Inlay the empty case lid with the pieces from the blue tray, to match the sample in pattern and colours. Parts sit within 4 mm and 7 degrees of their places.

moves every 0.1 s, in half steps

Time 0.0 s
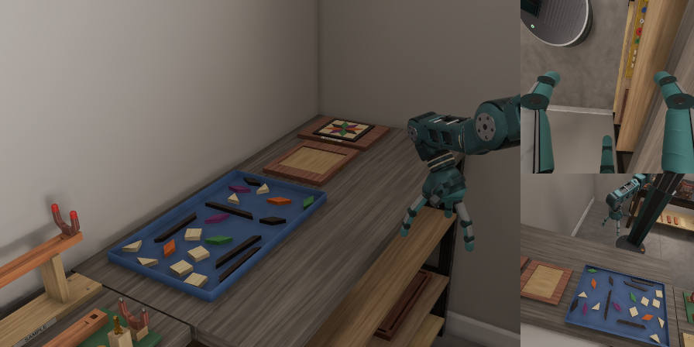C526 R597683537500600500447500585148t500416653i573542653m427542653e608601494

hold
B501500497
B505500488
B510500476
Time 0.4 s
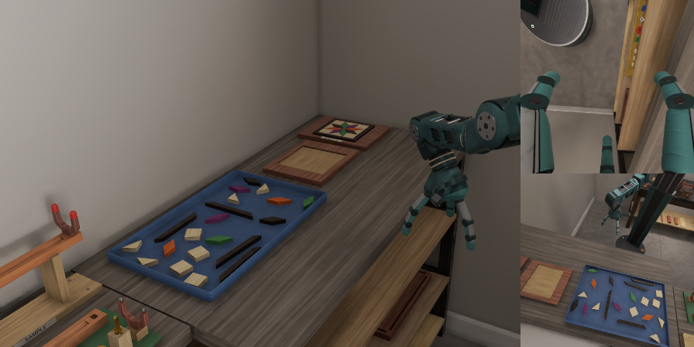C526 R599683539500600500449500586148t500416653i573542653m427542653e609601495

B515500464
R501502504 B519499453
B523499443
R503502503 B527498436
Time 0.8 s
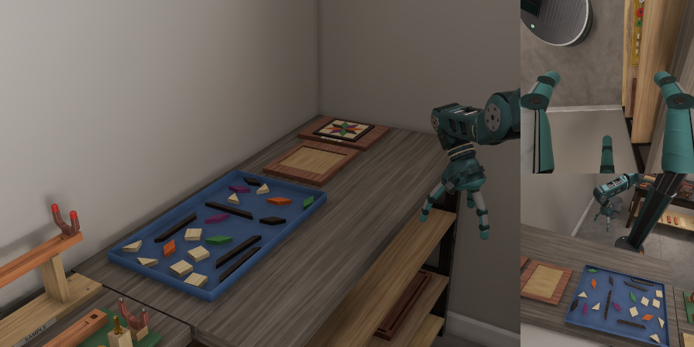C526 R614683552500600500462500593148t500416653i573542653m427542653e617601505

B529498430
R502500501 B531498425
B532498422
B533497420
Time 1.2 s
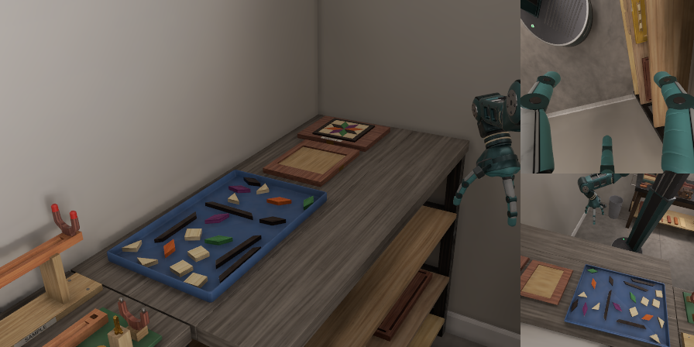C526 R641683566500600500484500599148t500416653i573542653m427542653e632601521

B533497420
B532498424
B530498429
B528498433
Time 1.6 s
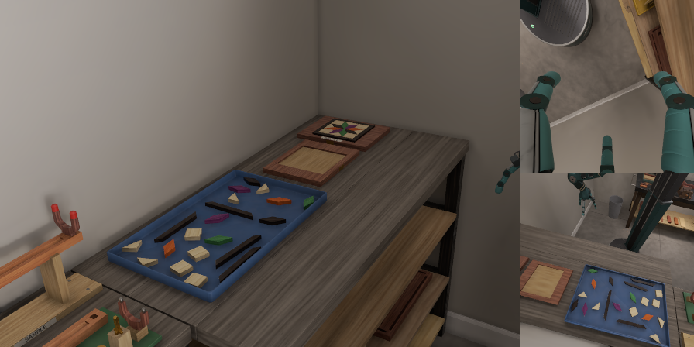C526 R670683575500600500506500600148t500416653i573542653m427542653e652601532

B525498440
B521499450
B516499461
R498498499 B512499471
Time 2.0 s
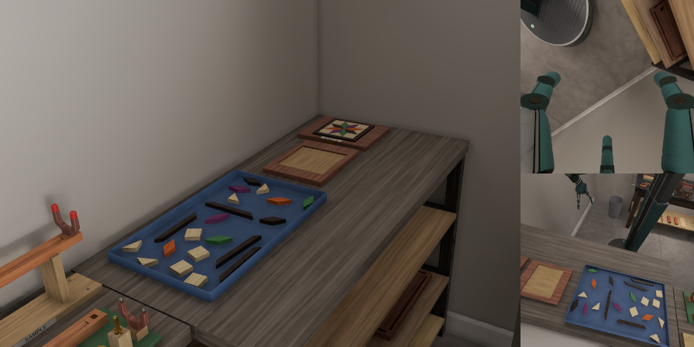C526 R689683576500600500520500598148t500416653i573542653m427542653e666601537

B507499482
R496498499 B503499494
B502499505
B504499514
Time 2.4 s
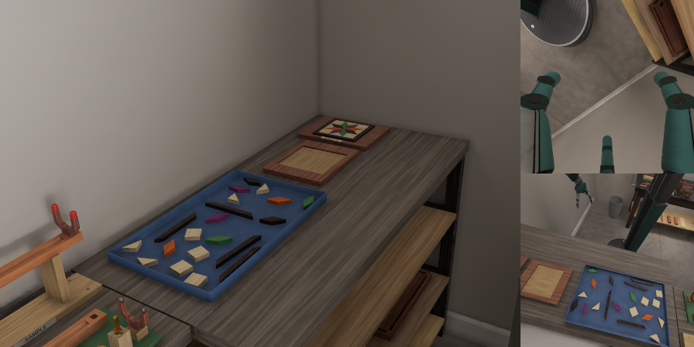C526 R690683577500600500521500598148t500416653i573542653m427542653e669601539

B506500523
R499502504 B509500532
B512500541
B514500549
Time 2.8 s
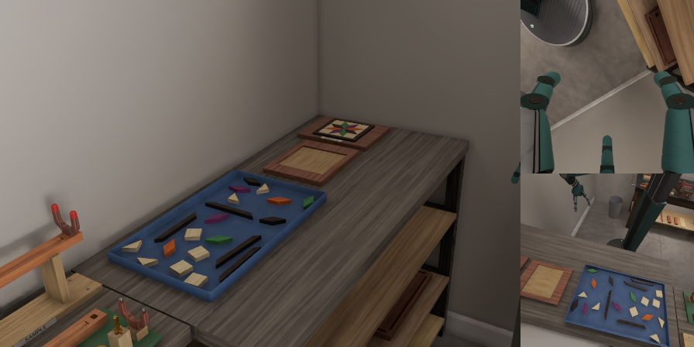C526 R681683585500600500514500599148t500416653i573542653m427542653e662601545

R498500501 B516500556
B518501562
R498500499 B520501569
B522501575
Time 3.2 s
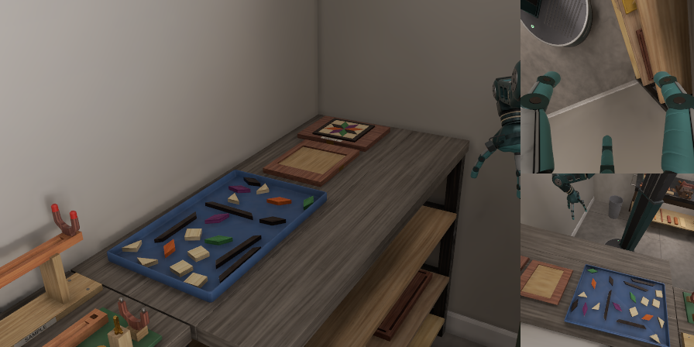C526 R655683600500600500494500600148t500416653i573542653m427542653e647601556

B523501579
B524502584
R498500501 B525502588
B526502588
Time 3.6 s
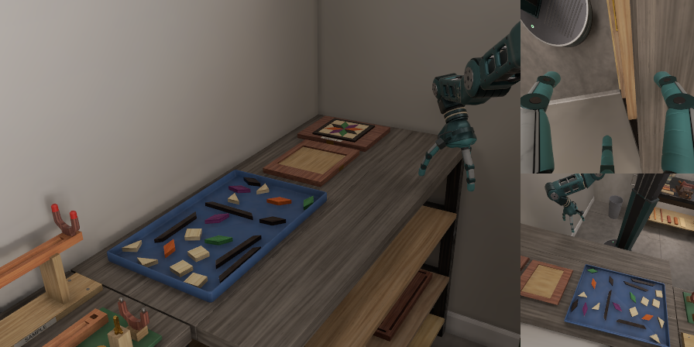C526 R626683610500600500473500596148t500416653i573542653m427542653e625601566

B525502588
B525502589
B525502588
B525502585
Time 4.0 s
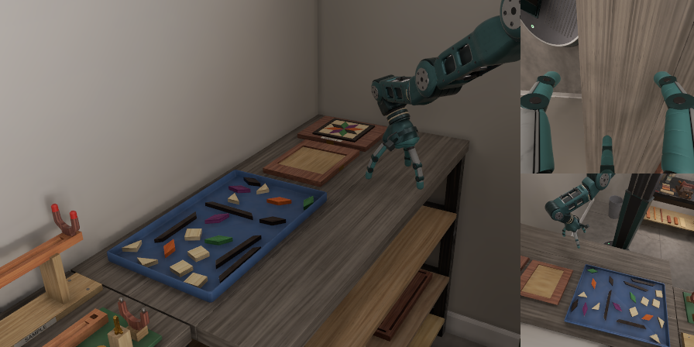C526 R585683614500600500448500585148t500416653i573542653m427542653e599601571

B524502582
B523502577
B521502572
B519502566
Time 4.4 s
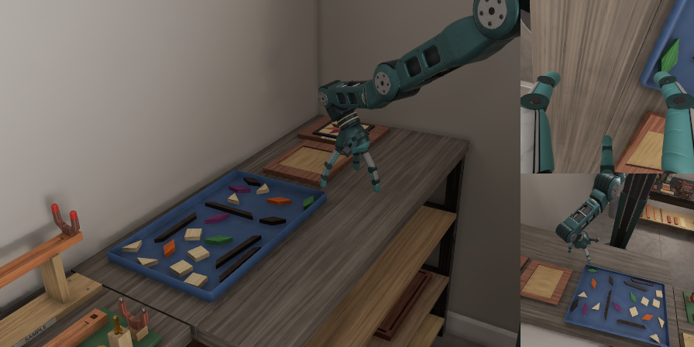C526 R552683608500600500430500572148t500416653i573542653m427542653e575601569

B518502560
B516501552
B514501544
R502500501 B511501536
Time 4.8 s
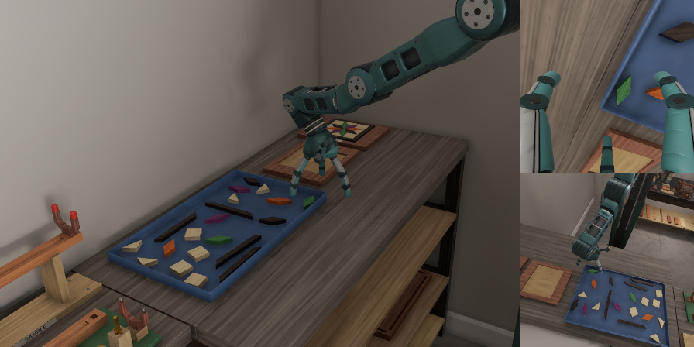C526 R533683602500600500421500562148t500416653i573542653m427542653e558601565

B508501528
B506501519
B503501510
R502498501
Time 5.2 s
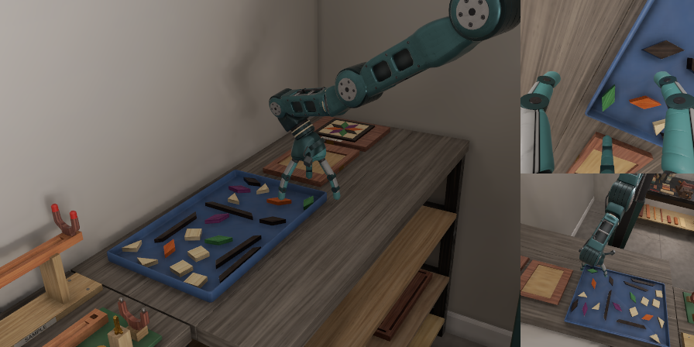C526 R525683598500600500417500556148t500416653i573542653m427542653e552601563

hold
hold
hold
hold
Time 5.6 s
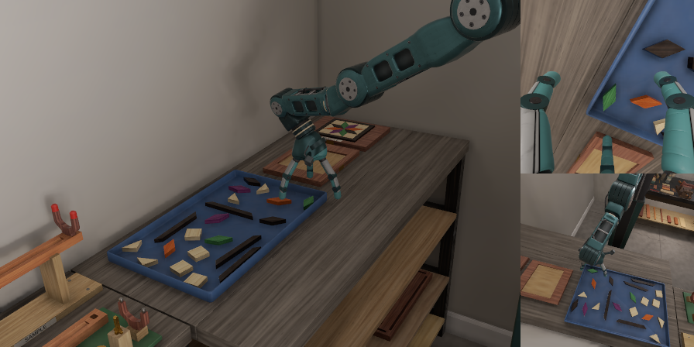C526 R525683598500600500417500556148t500416653i573542653m427542653e552601563

R488500510505502505500 B500500500
R479498520513504511500
R465490532523512516500
R455484540529520523500
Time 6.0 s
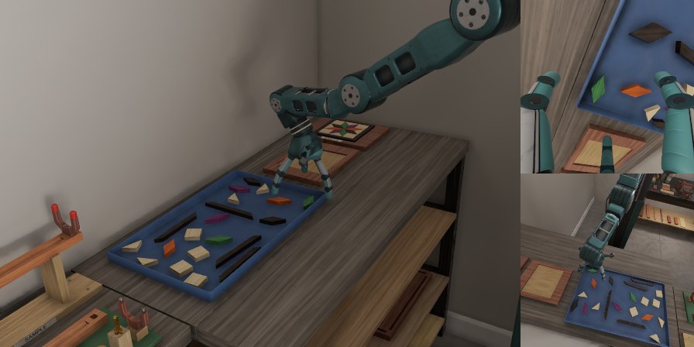C526 R519681604492599512422486561148t500416653i573542653m427542653e554604561

R444472545537534529500
R440464544539548535500
R443456533534562538500
R450454520528572542500
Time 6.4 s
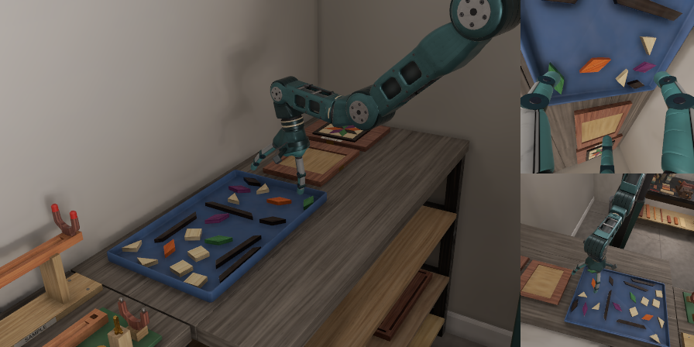C526 R508674612480590540450456574148t500416653i573542653m427542653e557612555

R463460500516576543500
R476470482506578542500
R487484462492580540500
R496498443481580536500
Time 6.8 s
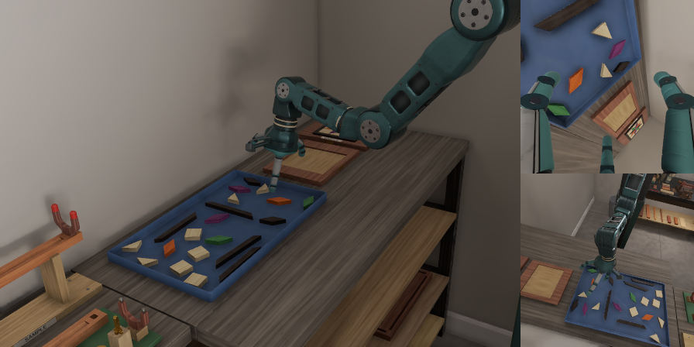C526 R502668609483581556512445583148t500416653i573542653m427542653e562620547

R506514424469578531500
R513528407460574528500
R518538393454570521500
R522542386450564516500
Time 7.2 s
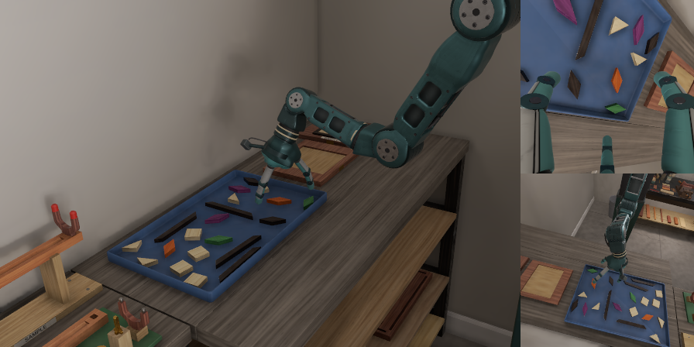C526 R505674587493593536569479569148t500416653i573542653m427542653e570628538

R524542392451554510500
R525540404455542504500
R522534423464530498500
R519530441472522495500
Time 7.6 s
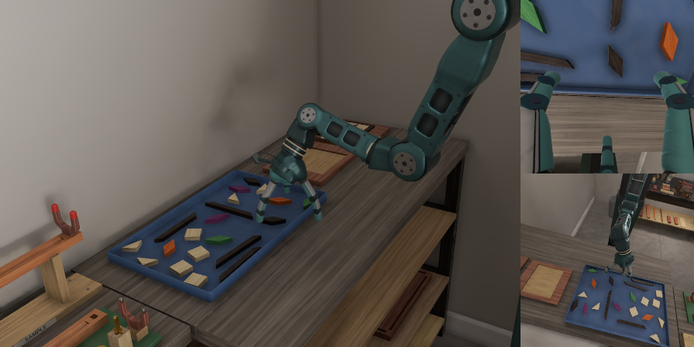C526 R510682567498600508587498550148t500416653i573542653m427542653e577632530

R514524461480514495500
R511518474487508497500
R505508488
R503502497498502499500
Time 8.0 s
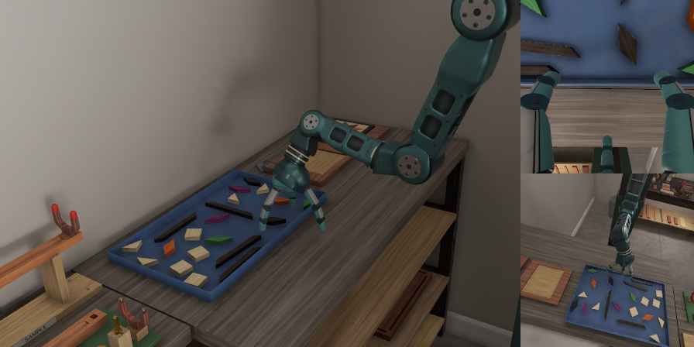C526 R512685562500600500589500545148t500416653i573542653m427542653e579633529

hold
hold
hold
R499514498
R501528496
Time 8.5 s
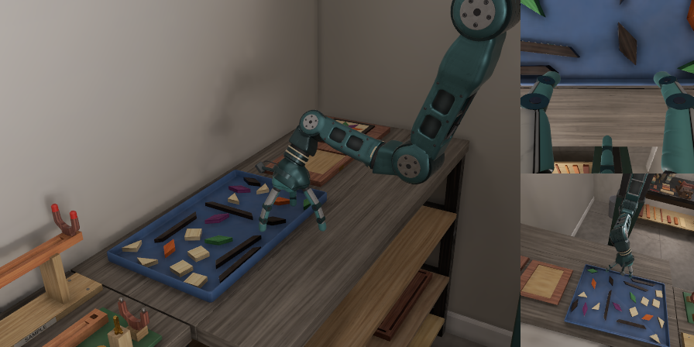C526 R512685562500600500590500544148t500416653i573542653m427542653e579633529

R503536495
R501534498
R501528498502500501500
R499520498
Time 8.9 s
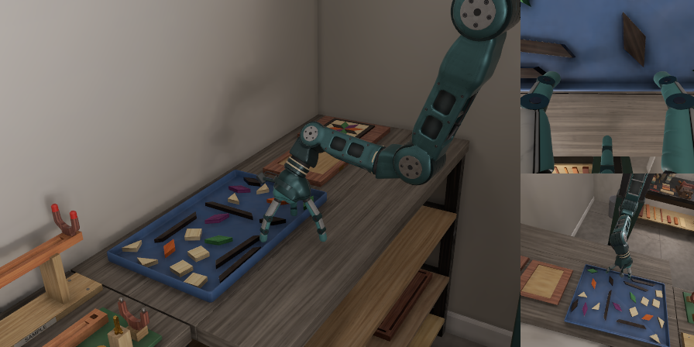C526 R512692561500600500590500545148t500416653i573542653m427542653e580633528

R500514500
R500512500
R500510500
R500508500
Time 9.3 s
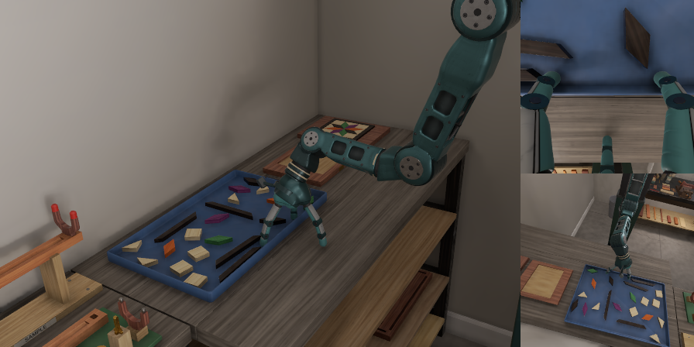C526 R512695561500600501590500544148t500416653i573542653m427542653e580634528

R500506500
hold
hold
R500506500
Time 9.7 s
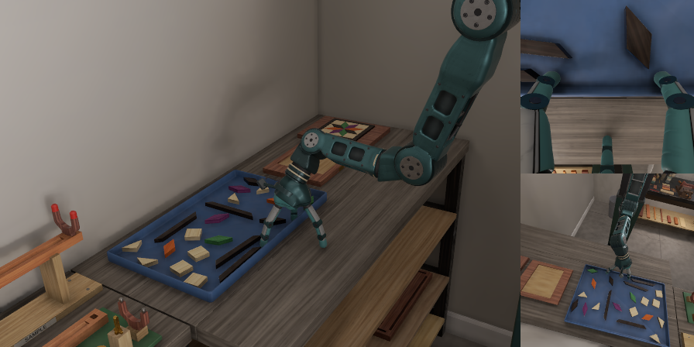C526 R512696561499600501590500545148t500416652i573542653m427542653e580634528

R500510500
hold
hold
hold
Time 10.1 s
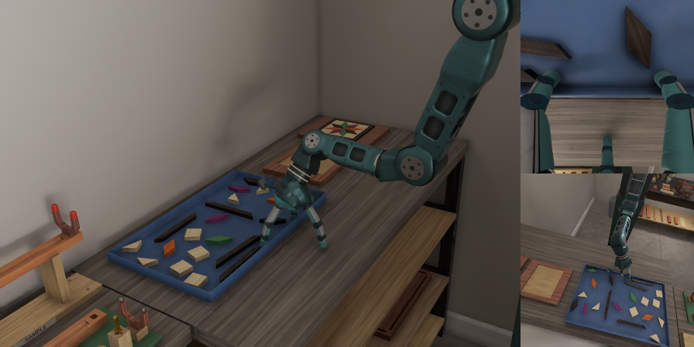C526 R512697561499600501590501545148t500415652i573542652m427542653e580634528

R500496500
R502488499
R508488498497500497500
R517492495497500497500
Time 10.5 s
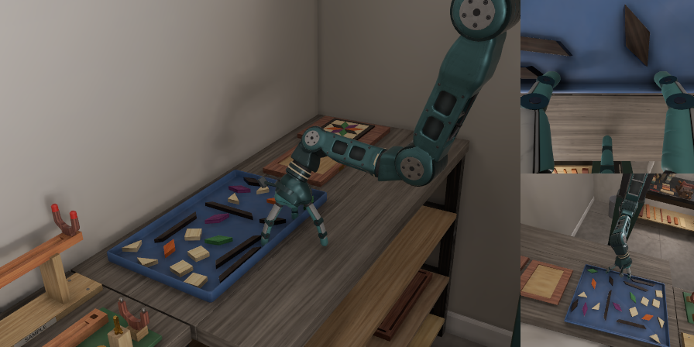C526 R513695561500600500590500545148t500416652i573542652m427542653e580634527

R528496490496500495500
R537498485496500493500
R551498482496500493500
R562498478495500491500
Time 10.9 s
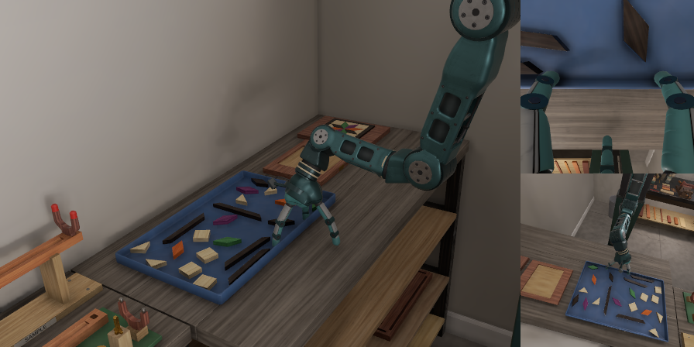C526 R522694557504600497589497545148t500414652i573542652m427542653e584635525

R572496474493500490500t500502501
R575496473493500490500
R572496476493500490500
R564496478493500490500t500502501
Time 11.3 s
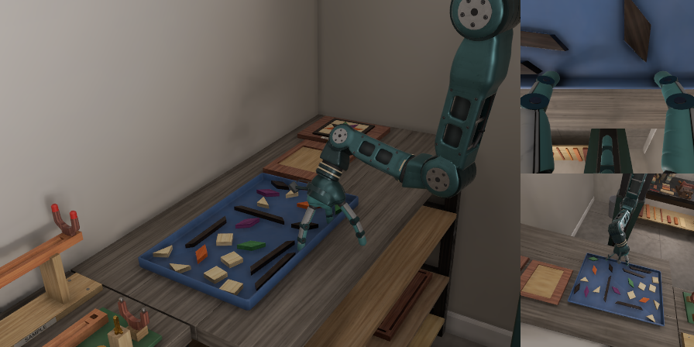C526 R537693552511599492589493545148t500415652i573542652m427542653e593637519

R551498482495500491500t500503501
R540498487496500495500
R530498489496500495500
R521498492
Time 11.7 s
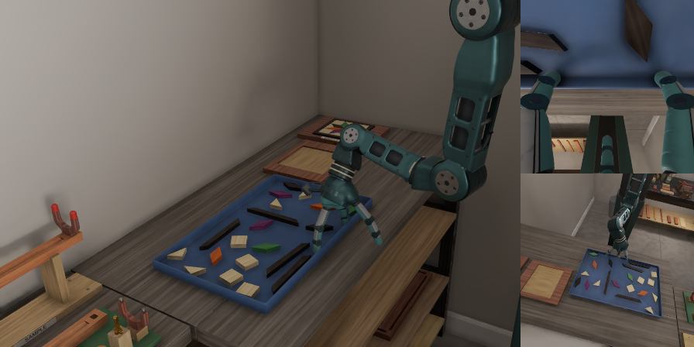C526 R545693549515598489589491545148t500416653i574542652m427542653e597637515

R508498498i499499501
R499494502t500502500
R495482504
R497472503
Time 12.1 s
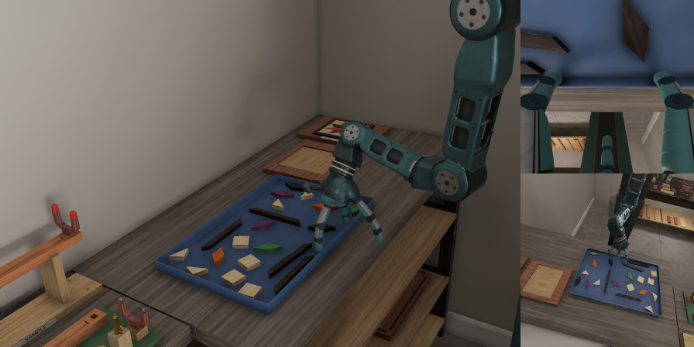C526 R545691549516598489589491545148t500418653i573542653m427542653e597637515

R498472501t500499500
R500476500t500498500i500500499
R500484500
hold
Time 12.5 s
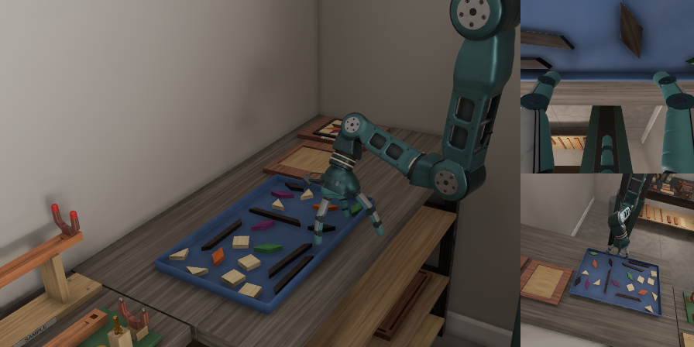C526 R545686549516598490589491545148t500416653i572542653m427542653e596637516

hold
hold
R491498511501502502500
R480494524504504505500
R470490540505508509500
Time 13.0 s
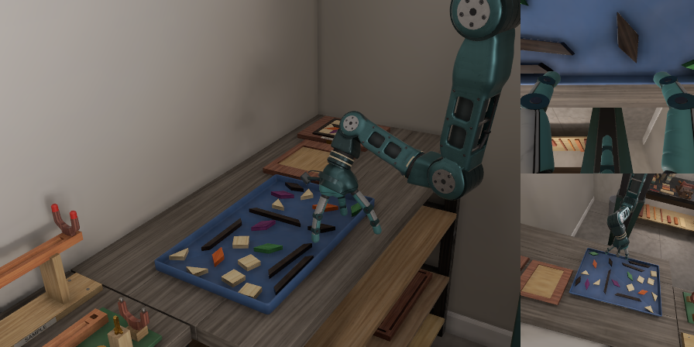C526 R543686552514599490590492543148t500416653i572542652m427542653e595637517

R461488553504512513500
R453484569505516517500
R449480585505520519500
R448476598506522521500
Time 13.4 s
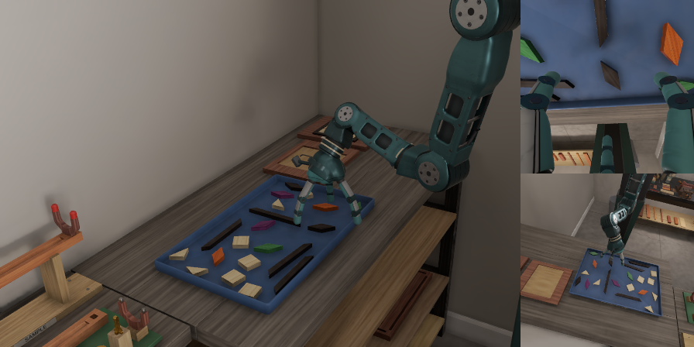C526 R533682566501600493594501533148t500416653i572542652m427542653e589636525

R449472608506524523500
R455468614506526523500
R464464616506526521500
R473462618506526521500
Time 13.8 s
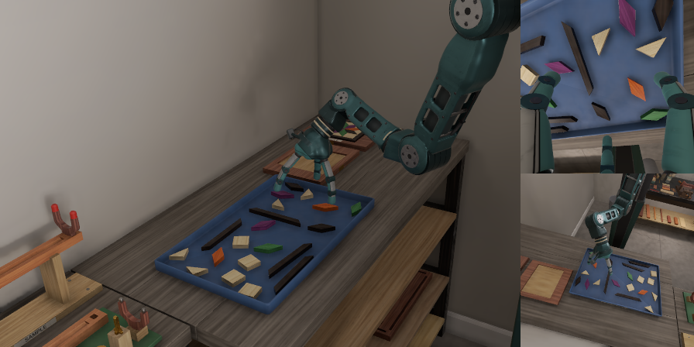C526 R524677587486599497597514518148t500416653i572542652m427542653e584632539

R480460620507526519500
R490458619507528519500
R498458619505528519500
R506458619505528517500
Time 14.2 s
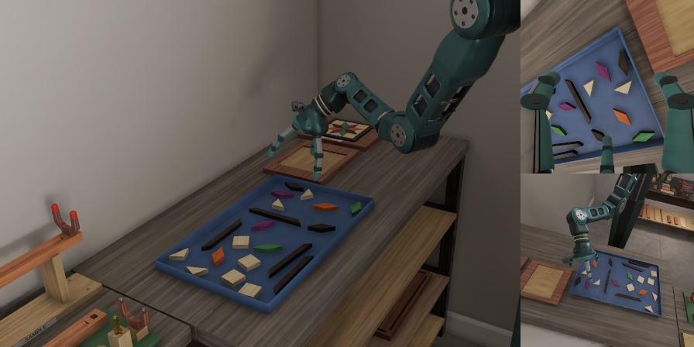C526 R520668612473596505596527499148t500416653i572542652m427542653e581625552

R514456617505530517500
R524454616504530515500
R532454614504530515500
R539454611504530515500
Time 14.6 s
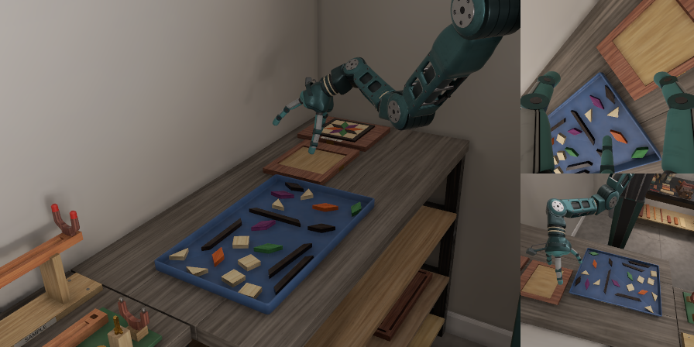C526 R523658638463592514590539480148t500416653i572542652m427542653e582616566

R546456605504530513500
R549460594503528512500
R548466582501526510500
R544474567500522506500
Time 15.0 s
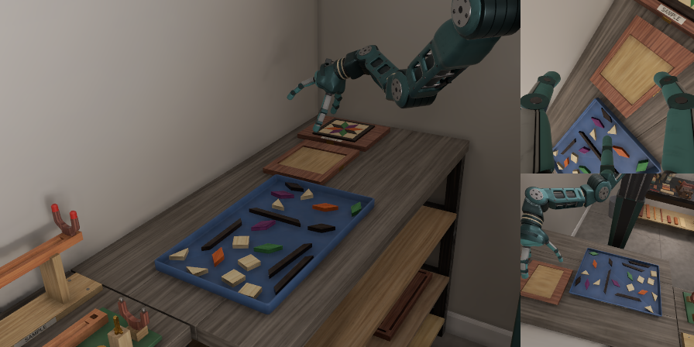C526 R534649662458588524578548460148t500416653i572542652m427542653e586607576

R537480550499518504500
R528488534499514504500
R520494521499510502500
R511498509
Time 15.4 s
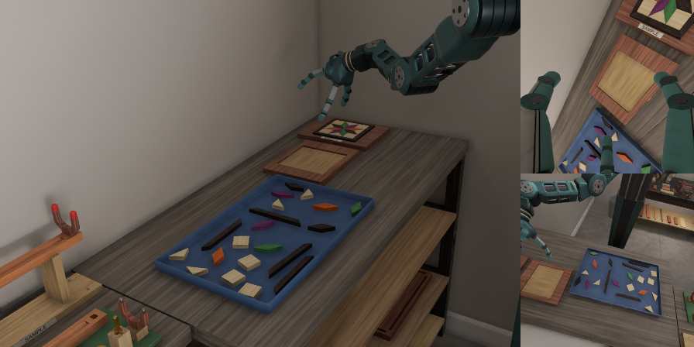C526 R541646670458587528572550452148t500416653i572542652m427542653e589602580

hold
R500500500
hold
hold
R500508500e499510498
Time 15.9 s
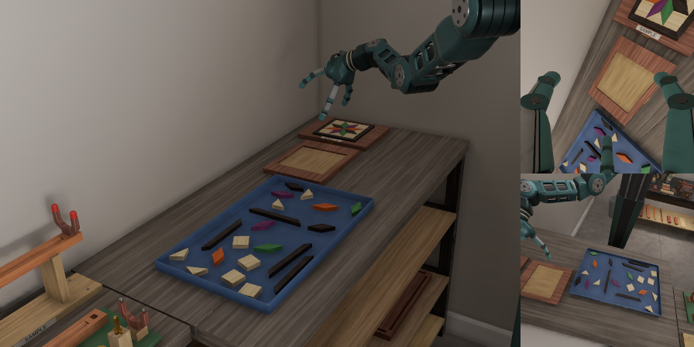C526 R541646670459587528572550451148t500416653i572542652m427542653e589601581

R500520500e499522498
R499532498e499534498
R500542500e499540498
R498554501e500544500
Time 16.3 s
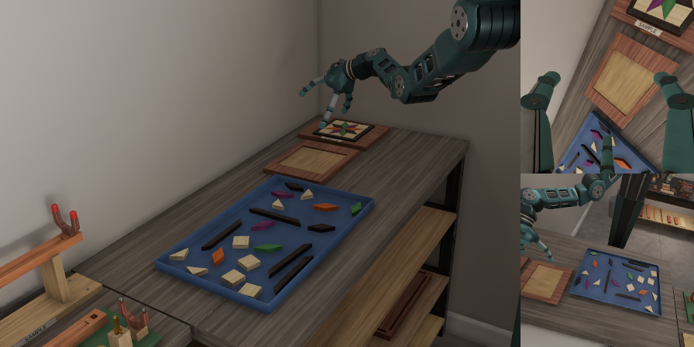C526 R541654670459587528572550451148t500416653i572542652m427542653e589608581

R500556500e500546500
R500550500e500546500
R500546500e500546500
R500546500e500546500
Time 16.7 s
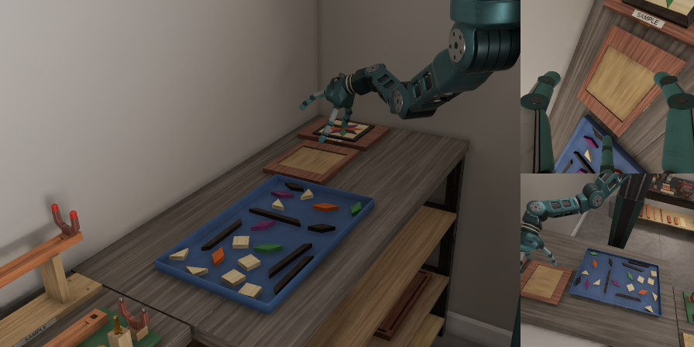C526 R541665670459587528572550451148t500416653i572542652m427542653e589617581

R500544500e499546498
R500544500e499546498
R500544500e499546498
R500544500e500546500
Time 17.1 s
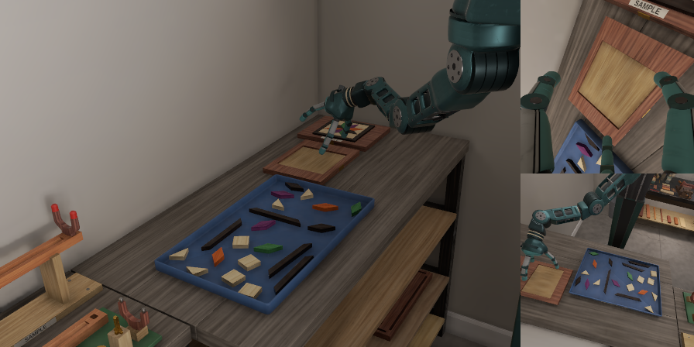C526 R541674670459587528572550451148t500416653i572542652m427542653e589627581

R500546500e500546500
R500542500e499546498
R500532500e501546498
R500520500e499532496
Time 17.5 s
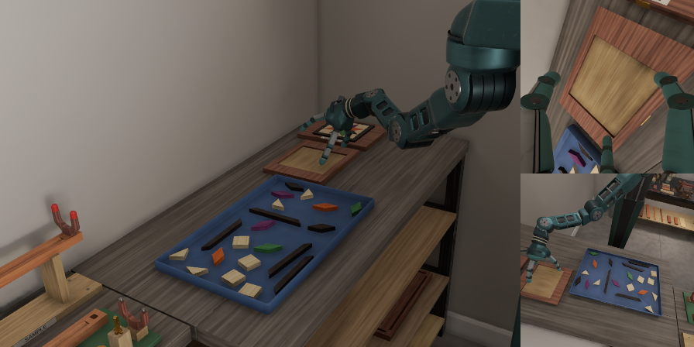C526 R541682670459587528572550451148t500416653i572542652m427542653e589637581

hold
hold
hold
hold
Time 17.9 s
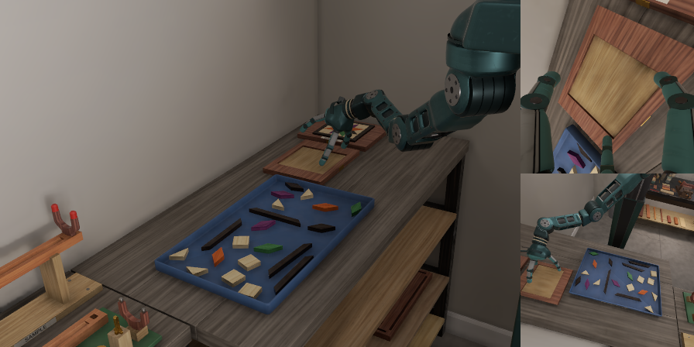C526 R541683670459587528572550451148t500416653i572542652m427542653e589639581

R493514498
R489526497
R491530496
R496528499
